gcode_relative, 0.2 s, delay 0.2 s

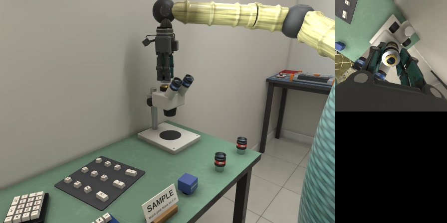R 795 -45 279, 1 0 -100, 66 -75 0, 39. Camera 41 452 465, 78 -52 -35, -56 -83 -2

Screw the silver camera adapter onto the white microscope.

G91 G1 X0.5 Y0.5 Z-4.2 A0.0 B0.0 C0.0 S26.5
